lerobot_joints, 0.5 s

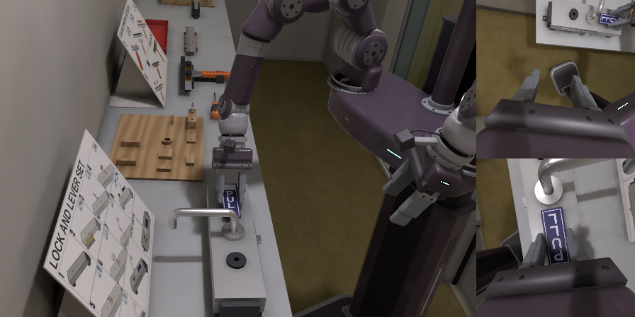R joints 8 29 54 84 84 29 26, 440 -134 101, 21 45 -87, 91 -42 0, 41. L joints 28 -3 18 124 31 43 98, 348 254 345, 22 -29 -93, -53 -84 14, 60. Torso joints 855. Base. Camera 969 685 879, -46 -69 -56, -86 50 8
{"right_j1.pos": 8.1, "right_j2.pos": 29.2, "right_j3.pos": 54.2, "right_j4.pos": 83.5, "right_j5.pos": 84.0, "right_j6.pos": 28.8, "right_j7.pos": 26.1, "right_grip.pos": 43, "left_j1.pos": 28.3, "left_j2.pos": -3.5, "left_j3.pos": 17.7, "left_j4.pos": 123.6, "left_j5.pos": 31.2, "left_j6.pos": 43.3, "left_j7.pos": 97.7, "left_grip.pos": 63, "t1.pos": 854.9, "forward.pos": 0.0, "left.pos": 0.0, "turn_left.pos": 0.0}

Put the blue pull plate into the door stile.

{"right_j1.pos": 7.9, "right_j2.pos": 30.6, "right_j3.pos": 55.2, "right_j4.pos": 81.7, "right_j5.pos": 85.3, "right_j6.pos": 28.7, "right_j7.pos": 24.9, "right_grip.pos": 33, "left_j1.pos": 28.3, "left_j2.pos": -3.4, "left_j3.pos": 17.7, "left_j4.pos": 123.5, "left_j5.pos": 31.2, "left_j6.pos": 43.3, "left_j7.pos": 97.8, "left_grip.pos": 63, "t1.pos": 854.9, "forward.pos": 0.0, "left.pos": 0.0, "turn_left.pos": 0.0}
